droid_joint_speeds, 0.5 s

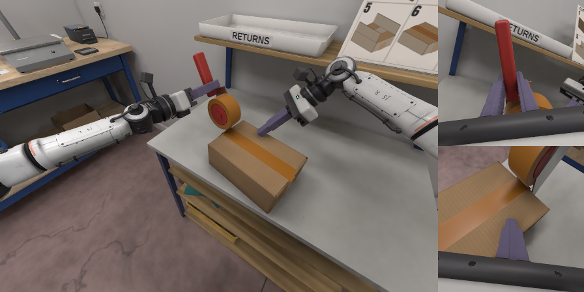R joints 76 34 -69 63 -72 79 -64, 589 -119 921, 1 63 -78, 100 -1 0, 0. L joints 64 42 -74 93 -31 -6 132, 676 52 1040, 74 -67 1, -59 -64 49, 22. Torso joints 325. Base. Head 3 46. Camera 149 5 1295, 70 4 -72, 5 -100 0

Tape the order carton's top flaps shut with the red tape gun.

[0.00, 0.00, 0.00, 0.00, 0.00, 0.00, 0.00, 1.00, 0.06, 0.04, -0.01, -0.03, 0.04, 0.06, 0.01, 1.00, 0.000, 0.000, 0.000, 0.000, 0.00, 0.00]
